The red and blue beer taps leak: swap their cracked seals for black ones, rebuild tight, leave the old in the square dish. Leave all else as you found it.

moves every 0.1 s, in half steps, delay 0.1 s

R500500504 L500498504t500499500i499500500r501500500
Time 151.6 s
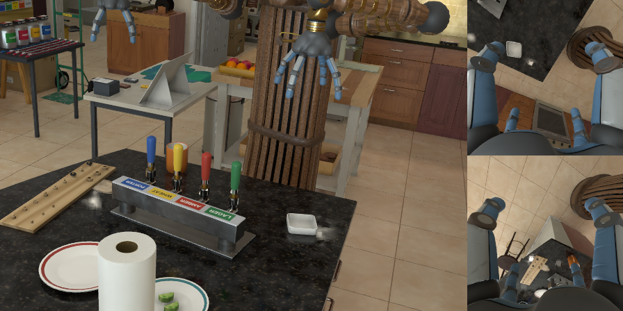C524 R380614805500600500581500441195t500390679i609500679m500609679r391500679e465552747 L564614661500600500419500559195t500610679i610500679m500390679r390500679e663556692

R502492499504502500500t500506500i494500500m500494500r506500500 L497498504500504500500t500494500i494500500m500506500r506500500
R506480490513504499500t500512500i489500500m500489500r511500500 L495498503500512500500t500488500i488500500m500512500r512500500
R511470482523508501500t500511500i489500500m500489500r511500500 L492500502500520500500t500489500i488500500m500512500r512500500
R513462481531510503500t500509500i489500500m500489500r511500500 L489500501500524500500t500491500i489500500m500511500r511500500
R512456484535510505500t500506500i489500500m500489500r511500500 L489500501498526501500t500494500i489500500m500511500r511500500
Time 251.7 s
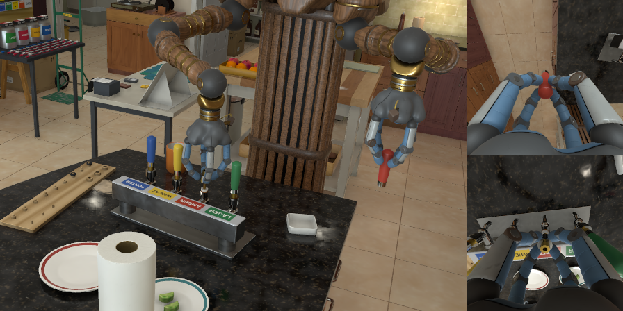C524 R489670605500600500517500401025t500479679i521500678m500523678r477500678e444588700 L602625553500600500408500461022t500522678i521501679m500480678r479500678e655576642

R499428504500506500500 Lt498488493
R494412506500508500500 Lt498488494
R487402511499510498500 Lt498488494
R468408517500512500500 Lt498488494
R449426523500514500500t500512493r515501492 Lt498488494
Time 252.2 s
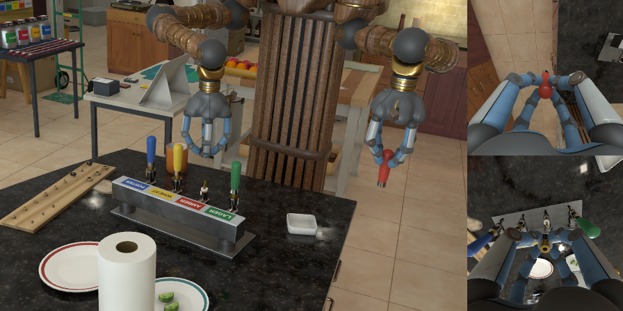C524 R487649606500600499509499400025t500479679i521500678m500523678r477500678e442577702 L602625553500600500408500461022t500522678i521501679m500480678r479500678e655576642

R428452532500518500500 Lt498488494
R410474540502522499500 Lt498488494
R400490543502524499500 Lt498488493
R398498543500524500500e449510544 Lt498488493
R401502545500524500500 Lt498488493
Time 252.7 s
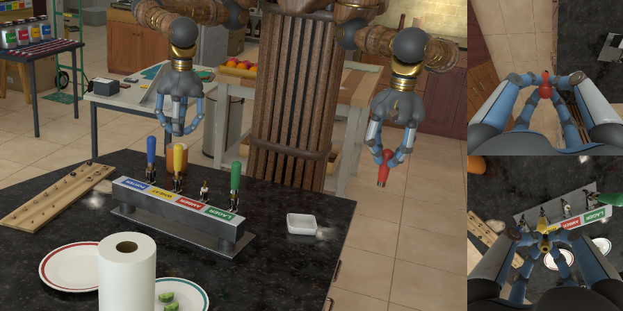C524 R464640615500600500489500401025t500479678i521500678m500523678r477500678e428570713 L602625553500600500408500461022t500521678i521501679m500480678r479500678e655576642

R401504545500524500500 Lt498488494
R400502543500526500500 Lt498488494
R400504543502526499500 Lt498488494
R401504545502524499500 Lt498488494
R399504545500524500500 Lt498488494
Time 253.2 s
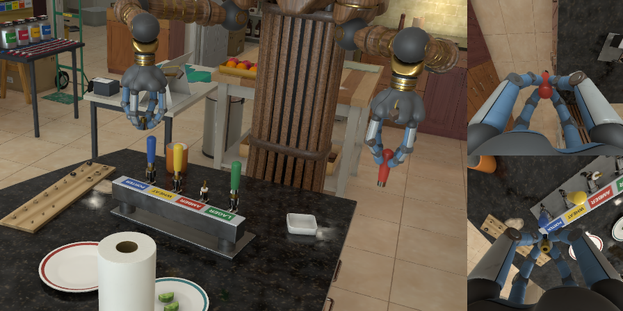C524 R437641626500600500466500406025t500479678i521500678m500523678r477500678e414571728 L602625553500600500408500461022t500522678i521501679m500480678r479500678e655576642

R398504543500524500500 Lt498488493
R398504543501524502500 Lt498488493
R401504545501524502500 Lt498488493
R401504545500524500500 Lt498488494
R399504545500524500500 Lt498488494
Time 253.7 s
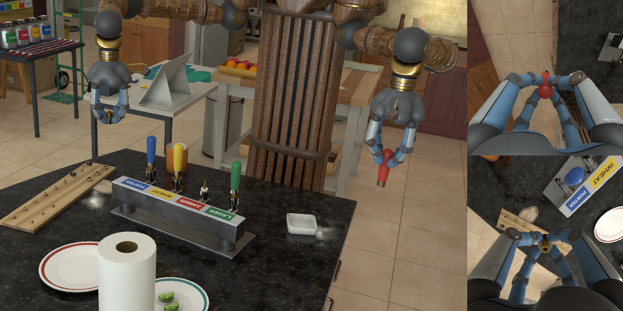C524 R409643638500600500445500416025t500479678i521500678m500523678r477500678e405572742 L602625553500600500408500461022t500521678i521501679m500480678r479500678e655576642

R398504543501524502500 Lt498488494
R400508543501524502500 Lt498488494
R405514543500524500500 Lt498488494
R414530538500524500500 Lt498488493
R426548532499520503500 Lt498488493
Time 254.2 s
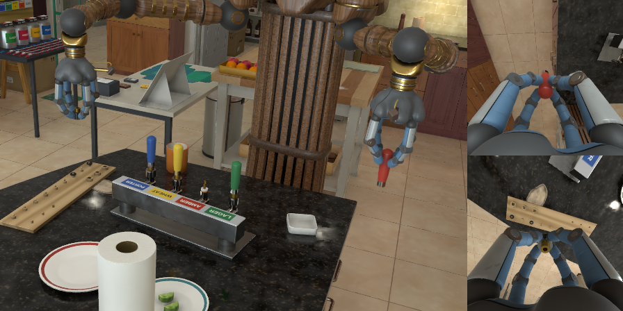C524 R381646649501600500427501431025t500479678i521500678m500523678r477500678e399573752 L602625553500600500408500461022t500522678i521501679m500480678r479500678e655576642

R447570524499516503500 Lt498488493
R468588517501512502500 Lt498488494
R484600509501508502500 Lt498488494
R497604503498508501500 Lt498488494
R503598501498506501500 Lt498488494
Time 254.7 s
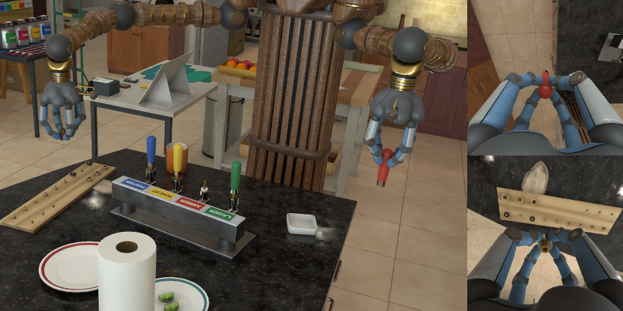C524 R370669653501600501419501441025t500479678i521500678m500523678r477500678e398585754 L602625553500600500408500461022t500522678i521501679m500480678r479500678e655576642

R503588503499506503500 Lt498488494
R501568504499506503500 Lt498488493
R503550503500506500500 Lt498488493
R503530503500504500500 Lt498488493
R501514502 Lt498488494
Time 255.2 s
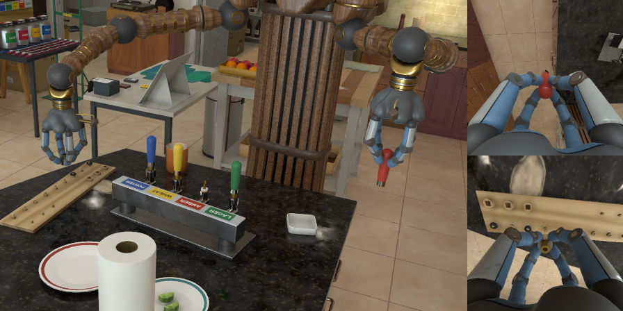C524 R371690653501600501416501446025t500479678i521500678m500523678r477500678e400597752 L602625553500600500408500461022t500521678i521501679m500480678r479500678e655576642

R501502502 Lt498488494
R503500501 Lt498488494
Lt498488494
Lt498488494
R501498504 Lt498488493m500521487
Lt498488493
Lt498488494
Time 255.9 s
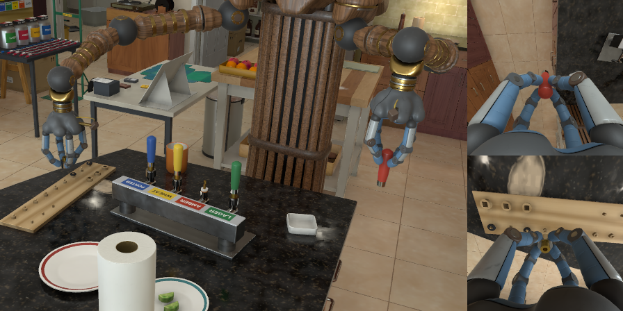C524 R370691653500600500416500446025t500479678i521500678m500523678r477500678e400598752 L602625553500600500408500461022t500522678i521501679m500480678r479500678e655576642

Lt498488494
Lt498488494m500521488
Lt498487493i486498493
R503498501 Lt498487493
Lt498487493
R503498501 Lt498487494
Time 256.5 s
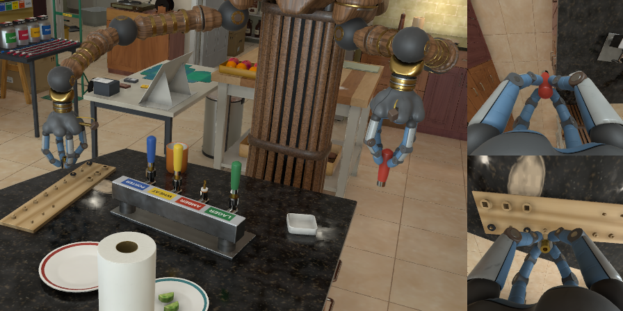C524 R371691653500600500416500446025t500479678i521500678m500523678r477500678e400598752 L602625553500600500408500461022t500522678i521501679m500480678r479500678e655576642

Lt498487494
Lt498487493
Lt498487493
R499500503 Lt498487493
R493506504 Lt498488493
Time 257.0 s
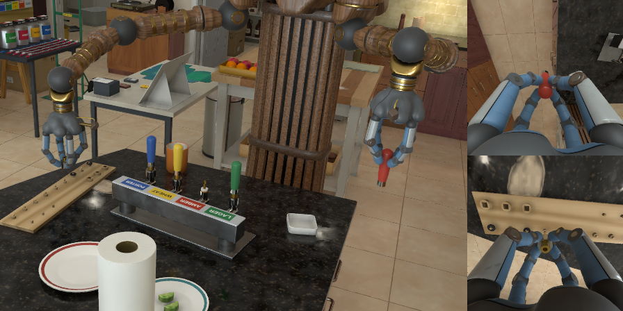C524 R371691653500600500416500446025t500479678i521500678m500523678r477500678e400598752 L602625553500600500408500461022t500521678i521501679m500480678r479500678e655576642

R491516505 Lt498488493
R495530504 Lt498488493
R499540504 Lt498487493i485499492
R501542504 Lt498487493
R501536504 Lt498487493
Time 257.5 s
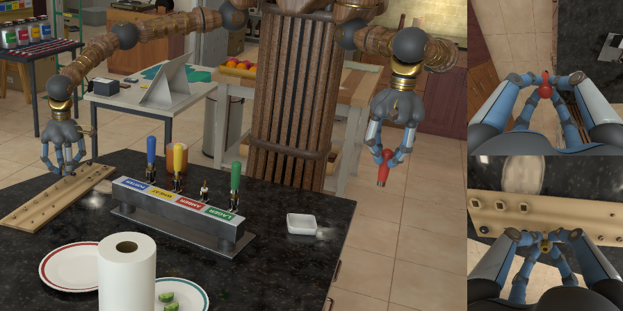C524 R369699653500600500416501446025t500479678i521500678m500523678r477500678e402602750 L602625553500600500408500461022t500521678i521501679m500480678r479500678e655576642

R503528503 Lt498487493
R501518502 Lt498487493
R501512502498500501500 Lt498487493
R501506504 Lt498487493
R501502504t500511494r515499492 Lt498487493
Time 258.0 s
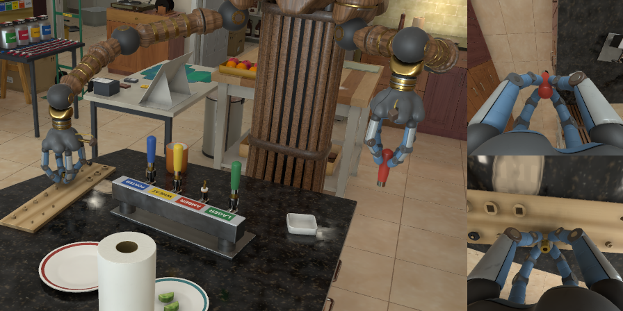C524 R369706653500600500416500446025t500479678i521500678m500523678r477500678e403606749 L602625553500600500408500461022t500521678i521501679m500480678r479500678e655576642

Lt498487493
Lt498487493
Lt498487493
Rt500507496i490500495m500490495r510500495 Lt498487493
Rt500501499i498500499m500498499r502500499 Lt498487493
R501496502t500499500i501500500m500501500r499500500 Lt498487493
R501494502t500499500i501500500m500501500r499500500 Lt498487493
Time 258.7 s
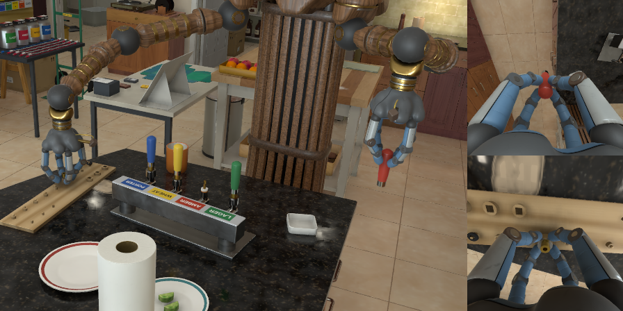C524 R369706653500600500416500446027t500477678i522500678m500524678r476500678e403606749 L602625553500600500408500461022t500521678i521501679m500480678r479500678e655576642

Rt500498500i502500500m500502500r498500500 Lt498487493
R503496503t500498500i502500500m500502500r498500500 Lt498487493
R503494503t500497499i503500499m500503499r497500499 Lt498487493
R501490504t500498500r498500500 Lt498487493
R501482504t500498500i502500500m500501500r499500500 Lt498487493
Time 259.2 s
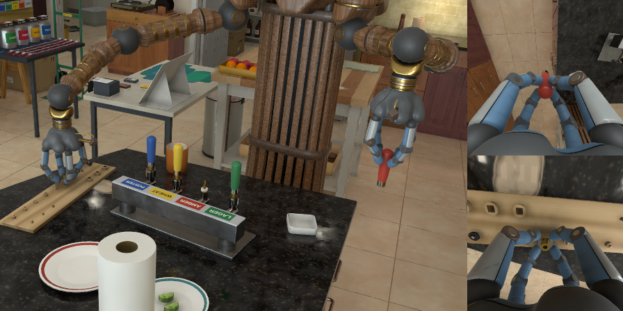C524 R369705653500600500416500446034t500474678i525500678m500527678r473500678e403606749 L602625553500600500408500461022t500521678i521501679m500480678r479500678e655576642

R501468502i502500501 Lt498487493
R501454502t500498501i502500501m500500501r500500501 Lt498487493
R501448504500498500500 Lt498487493
R499440504t500499500 Lt498487493
R501422502 Lt498487493
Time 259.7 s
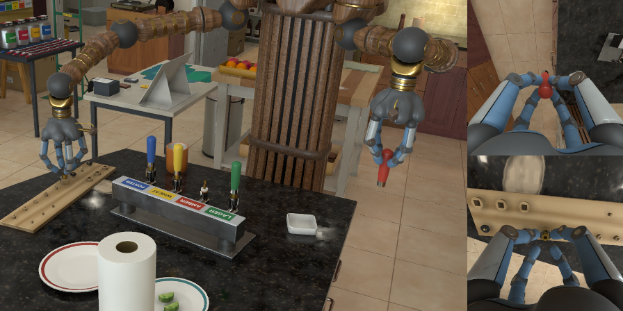C524 R369695653500600500416500446037t500472679i528500679m500528679r472500679e401601751 L602625553500600500408500461022t500521678i521501679m500480678r479500678e655576642

R501406502 Lt498487493
R501396504r499500500 Lt498487493
R501390504502498499500 Lt498487493
R503388501 Lt498487493
R514392498499496498500m500501500 Lt498487493
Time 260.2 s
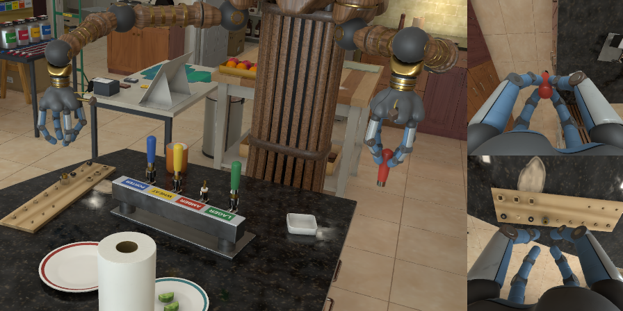C524 R369668653500600500417499445037t500472679i528500679m500528679r471500679e398586754 L602625553500600500408500461022t500521678i521501679m500480678r479500678e655576642

R527400491499494498500 Lt498487493
R545414483500490500500 Lt498487493
R570436475502486499500 Lt498487493
R588458467502484499500 Lt498487493
R597478462500482500500 Lt498487493
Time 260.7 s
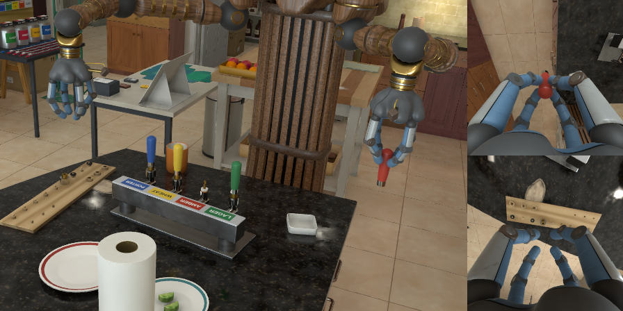C524 R382645648500600500422500437038t500472679i528500679m500529679r471500679e399573754 L602625553500600500408500461022t500521678i521501679m500480678r479500678e655576642

R601490461500480500500 Lt498487493
R603494462500480500500 Lt498487493
R602494463499480498500 Lt498487493
R602494463499480498500 Lt498487493
R602494463499480498500 Lt498487493
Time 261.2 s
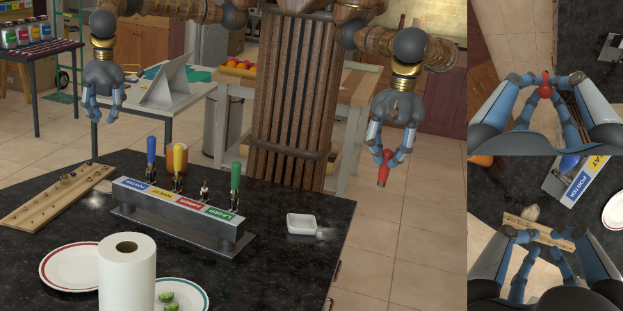C524 R410643637500600500435500424038t500472679i528500679m500529679r471500679e404570744 L602625553500600500408500461022t500521678i521501679m500480678r479500678e655576642

R603494461500480500500 Lt498487493
R601494461500480500500 Lt498487493
R602494463499480498500 Lt498487493
R602494463499480498500 Lt498487493
R602494463499480498500 Lt498487493m500520488
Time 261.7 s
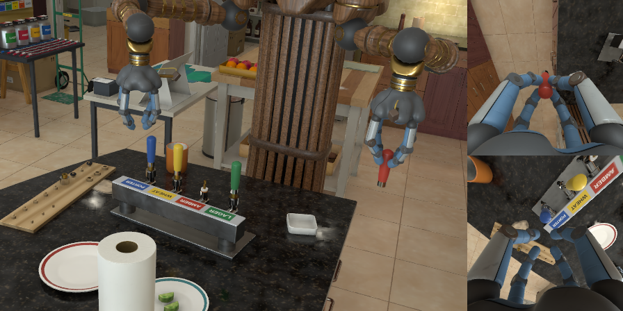C524 R438641626500600500451500413038t500472679i528500679m500529679r471500679e413569730 L602625553500600500408500461022t500521678i521501679m500480678r479500678e655576642

R602494463500480500500 Lt498487493
R600494464500480500500 Lt498487493
R600496464497480499500 Lt498487493
R600496464497480499500 Lt498487493
R598502464500480500500 Lt498487493
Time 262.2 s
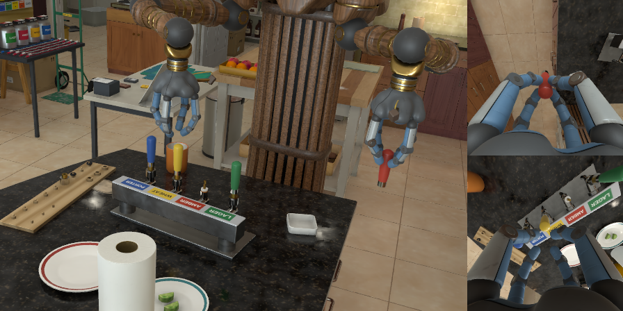C524 R467641614500600500469500405038t500472679i528500679m500529679r471500679e427569714 L602625553500600500408500461022t500521678i521501679m500480678r479500678e655576642

R590518467500482500500 Lt498487493
R577542473498484501500 Lt498487493
R557564482497488499500 Lt498487493
R536580488497492499500 Lt498487493
R514588498 Lt498487493
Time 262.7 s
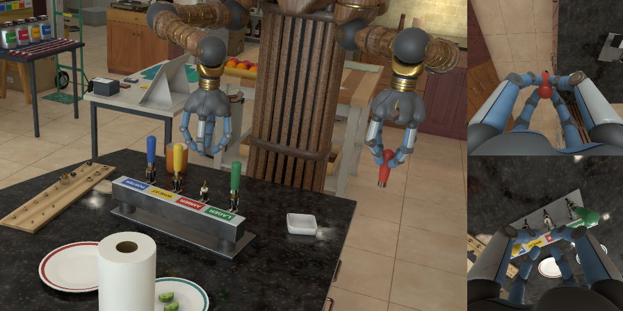C524 R488652606500600500483500401038t500472679i528500679m500529679r471500679e442575702 L602625553500600500408500461022t500521678i521501679m500480678r479500678e655576642

R504582501497498499500 Lt498487493
R499562504 Lt498487493
R499542504500498500500 Lt498487493
R499522504 Lt498487493
R499510504 Lt498487493
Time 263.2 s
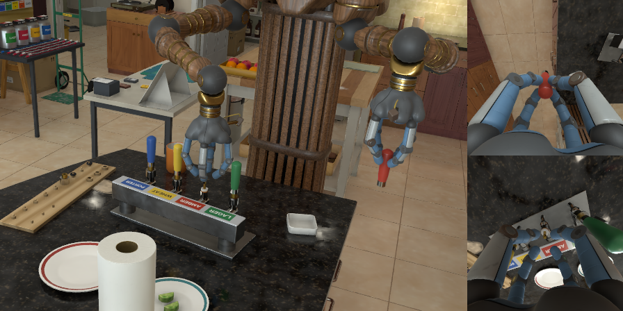C524 R489670605500600500486500401038t500472679i528500679m500529679r471500679e444585700 L602625553500600500408500461022t500521678i521501679m500480678r479500678e655576642

Lt498487493
Lt498487493
R499498503 Lt498487493
Lt498487493
Lt498487493
R499498504 Lt498487493
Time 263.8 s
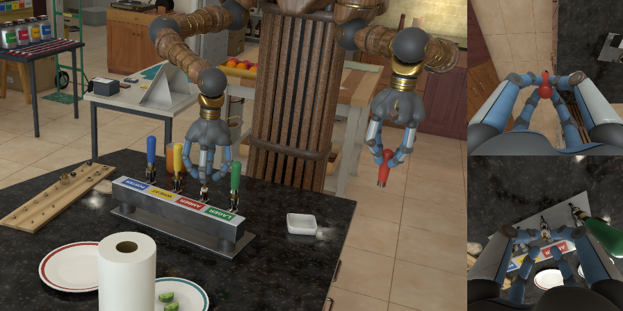C524 R489671605500600500486500401038t500472679i528500679m500529679r471500679e445586700 L602625553500600500408500461022t500521678i521501679m500480678r479500678e655576642

Lt498487493
Lt498487493
Lt498487493
Lt498487493
R497498505 Lt498487493
Lt498487493
R497498505 Lt498487493
Lt498487493
Lt498487493
Lt498487493
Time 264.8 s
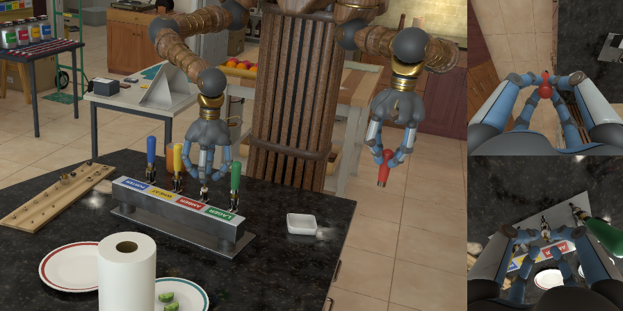C524 R489671605500600500486500401038t500472679i528500679m500529679r471500679e444586700 L602625553500600500408500461022t500521678i521501679m500480678r479500678e655576642

R499506503 Lt498487493
R499516503 Lt498487493
R499526503 Lt498487493i485498492
R499530503 Lt498487493
R499530504 Lt498487493
R499526504 Lt498487493
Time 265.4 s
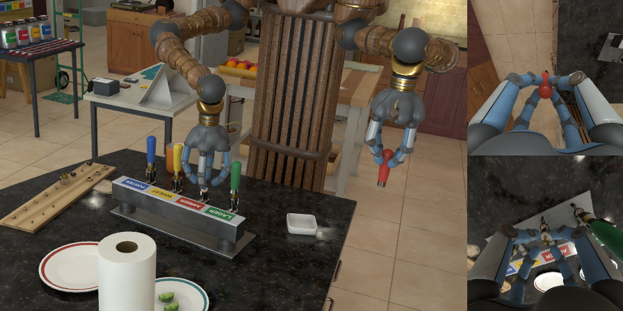C524 R489676605500600500485500401038t500472679i528500679m500529679r471500679e445589700 L602625553500600500408500461022t500521678i521501679m500480678r479500678e655576642

R499518504498500501500 Lt498487493
R501514504 Lt498487493
Lt498487493
R499502504 Lt498487493
Lt498487493m500520489
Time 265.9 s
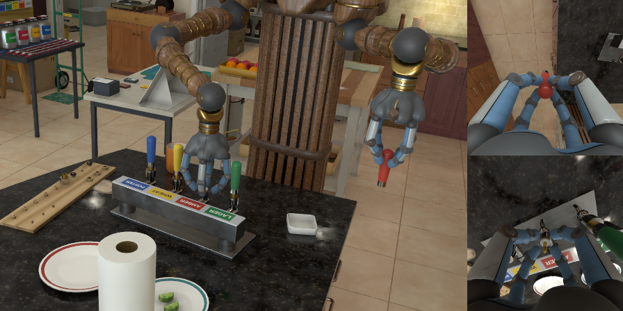C524 R489681605500600500485500401038t500472679i528500679m500529679r471500679e445592700 L602625553500600500408500461022t500521678i521501679m500480678r479500678e655576642

Lt498487493
Rt500501500i499500500m500499500r502500500 Lt498487493
Rt500504500i495500500m500495500r505500500 Lt498487493i485499492
Rr505500500 Lt498487493
Rt500504500i495500500m500495500r506500500 Lt498487493
Rt500504500i495500500m500495500r506500500 Lt498487493
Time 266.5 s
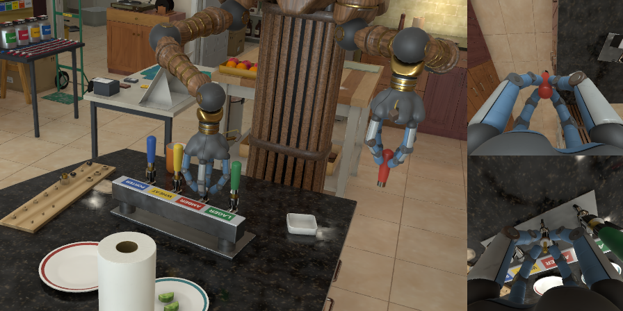C524 R489682605500600500486500401030t500475679i524500679m500525679r475500679e445592700 L602625553500600500408500461022t500521678i521501679m500480678r479500678e655576642

Rt500504500i495500500m500495500r506500500 Lt498487493
Rt500504500i495500500m500495500r506500499 Lt498487493
Rt500504500i495500500m500495500r506500499 Lt498487493
Rt500504500i495500500m500495500r506500500 Lt498487493
Rt500504501i499500500m500494500r501500500 Lt498487493
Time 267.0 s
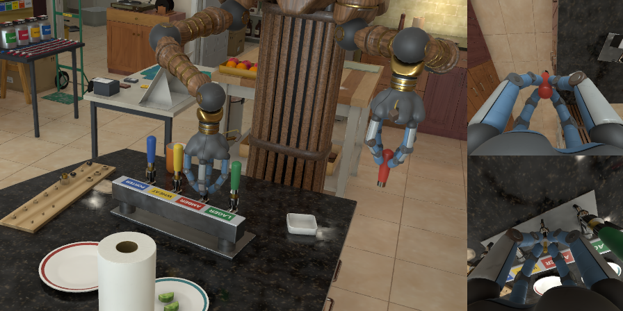C524 R489682605500600500486500401018t500481679i519500680m500519679r482500679e445592700 L602625553500600500408500461022t500521678i521501679m500480678r479500678e655576642

Rt500501499i497500498m500497498r503500498 Lt498487493
Rt500503497i492500495m500493495r508500495 Lt498487493
Rt500506495i487500493m500489493r512500493 Lt498487493
R499498503t500508496i486500493m500488494r514500493 Lt498487493
Lt498487493
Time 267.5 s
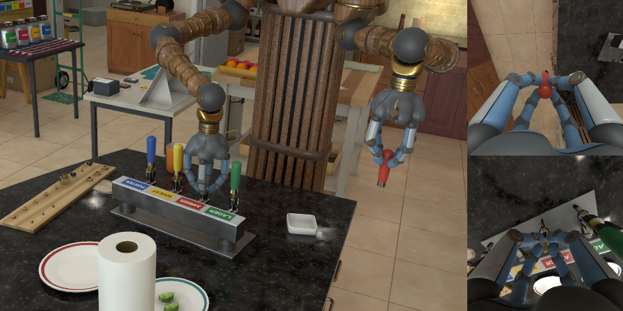C524 R489682605500600500486500401015t500483678i517500679m500517678r483500679e445592700 L602625553500600500408500461022t500521678i521501679m500480678r479500678e655576642

R499492504m500489494r513500493 Lt498487493
R499488504 Lt498487493
R499486503 Lt498487493
R499486503 Lt498487493
R499490504 Lt498487493
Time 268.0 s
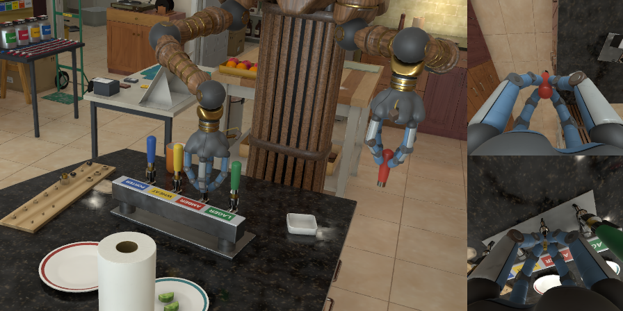C524 R489680605500600500485500401014t500483678i517499679m500517679r484500679e445591700 L602625553500600500408500461022t500521678i521501679m500480678r479500678e655576642

Lt498487493
Lt498487493
Lt498487493
Lt498487493
Lt498487493
R499496503 Lt498487493
R499486503 Lt498487493
R499474504 Lt498487493
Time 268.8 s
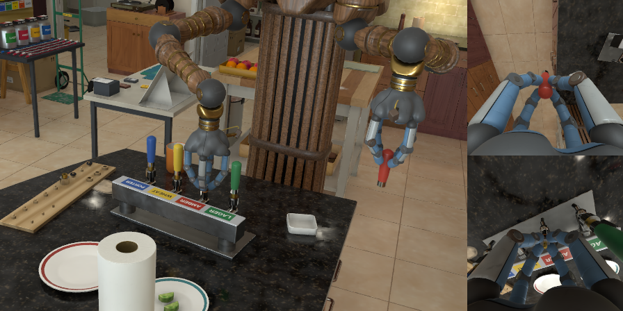C524 R489678605500600500486500401014t500483678i517499679m500517679r484500679e445590700 L602625553500600500408500461022t500521678i521501679m500480678r479500678e655576642

R499466504 Lt498487493
R499462503500502500500 Lt498487493
R499452503500504500500 Lt498487493
R499438504500504500500 Lt498487493
R497418505502504499500 Lt498487493
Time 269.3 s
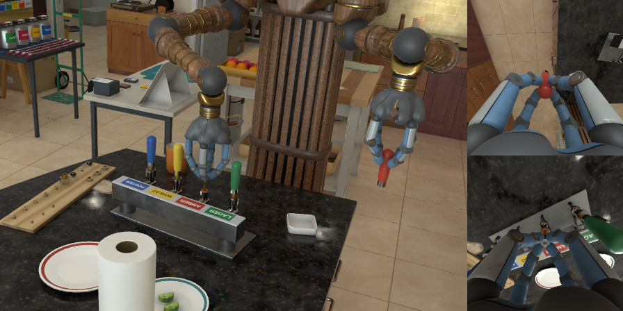C524 R489668605500600499484499401014t500483678i517499679m500517679r484500679e444585700 L602625553500600500408500461022t500521678i521501679m500480678r479500678e655576642

R496402506502504499500 Lt498487493
R483400514500506500500 Lt498487493
R468410525500508500500 Lt498487493
R448432536499510498500 Lt498487493
R429456548500514500500 Lt498487493
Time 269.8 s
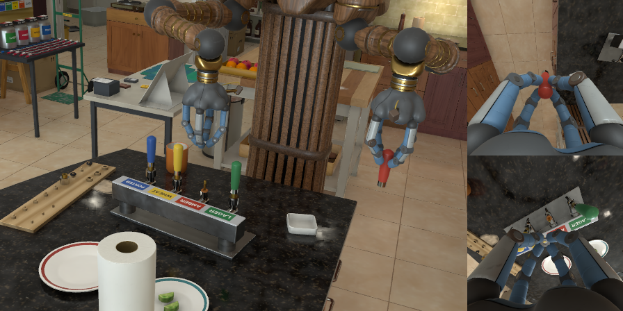C524 R484643608500600500478499402014t500483678i517499679m500517679r484500679e440572703 L602625553500600500408500461022t500521678i521501679m500480678r479500678e655576642

R415480555502516499500 Lt498487493
R410496560501518497500 Lt498487493
R408504561502518499500 Lt498487493
R408506561502518499500 Lt498487493
R409508563500518500500 Lt498487493
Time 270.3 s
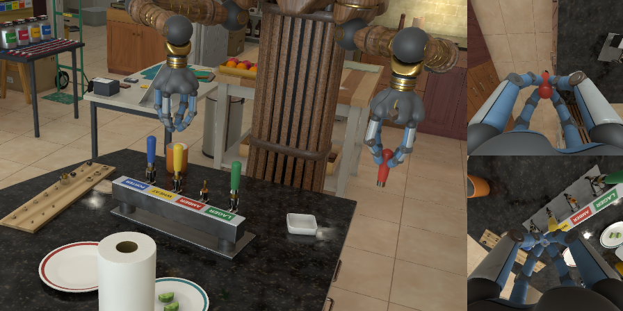C524 R461640623500600500463500407014t500483678i517499679m500517679r484500679e422568719 L602625553500600500408500461022t500521678i521501679m500480678r479500678e655576642

R407508564500518500500 Lt498487493
R407506564502518499500 Lt498487493
R406508562502518499500t500508496i487501493m499490495 Lt498487493
R406508562500518500500 Lt498487493
R408508561500516500500 Lt498487493
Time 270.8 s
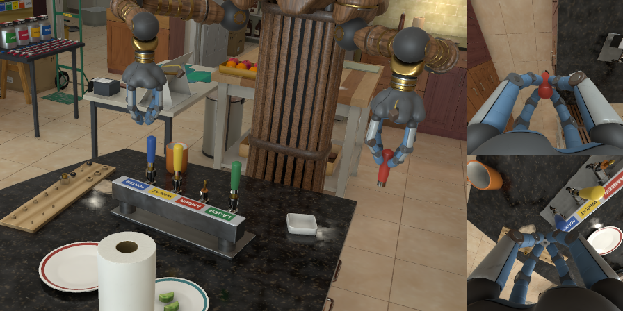C524 R435643640500600500447500415014t500483678i517500679m500517679r484500679e406568739 L602625553500600500408500461022t500521678i521501679m500480678r479500678e655576642

R409508563502516499500 Lt498487493
R409508563503518501500 Lt498487493
R408506561501518502500 Lt498487493
R408506561500518500500 Lt498487493
R409508563500518500500 Lt498487493
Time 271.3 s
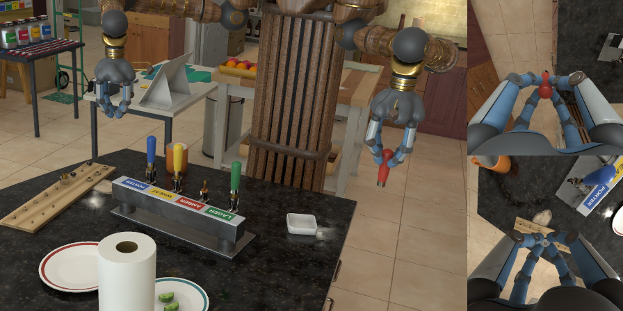C524 R409645656500600500434500425014t500483678i517500679m500517679r484500679e397569759 L602625553500600500408500461022t500521678i521501679m500480678r479500678e655576642

R409508563500518500500 Lt498487493
R410512560501518502500 Lt498487493
R412520560503518501500 Lt498487493
R422538552500516500500 Lt498487493
R436558544500512500500 Lt498487493
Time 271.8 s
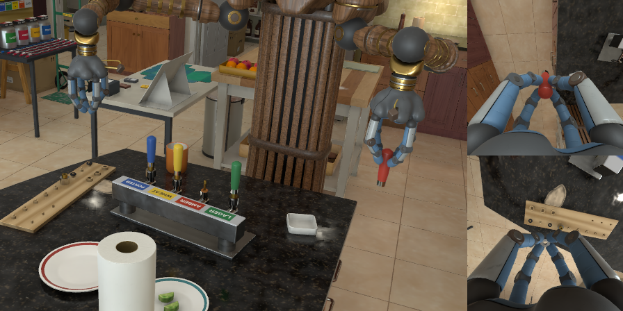C524 R385650672501600500422501438014t500483678i517500679m500517679r484500679e393571776 L602625553500600500408500461022t500521678i521501679m500480678r479500678e655576642

R455580531501510502500 Lt498487493
R475596519501508502500 Lt498487493
R490604507i487500493m501489494 Lt498487493
R499606504499504503500 Lt498487493
R503600503 Lt498487493
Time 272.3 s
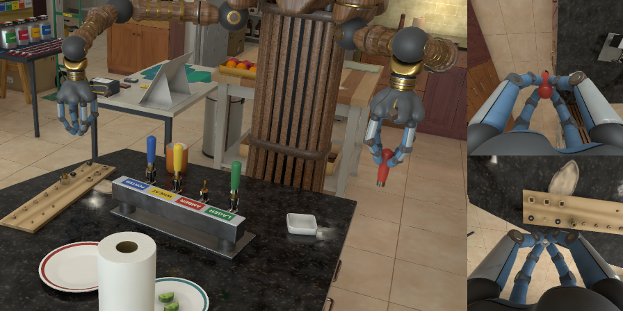C524 R376675678501600501417501444014t500483678i517500679m500517679r484500679e391583780 L602625553500600500408500461022t500521678i521501679m500480678r479500678e655576642

R503590503500504500500 Lt498487493
R503570501 Lt498487493
R503552501498502501500 Lt498487493
R503530501499502503500 Lt498487493
R503514503 Lt498487493
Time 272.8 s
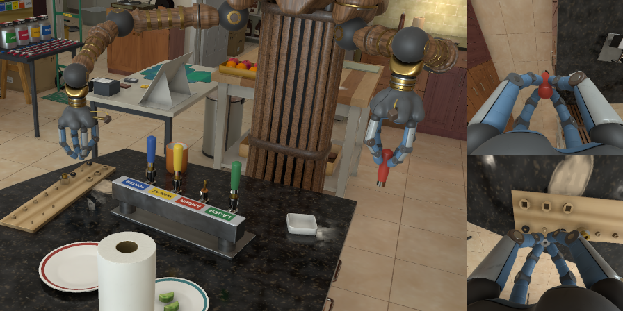C524 R376696678501600500416501446014t500483678i517500679m500517679r484500679e392595778 L602625553500600500408500461022t500521678i521501679m500480678r479500678e655576642

R503504501 Lt498487493
R501502502 Lt498487493
Lt498487493
Lt498487493
Lt498487493
Lt498487493
Lt498487493
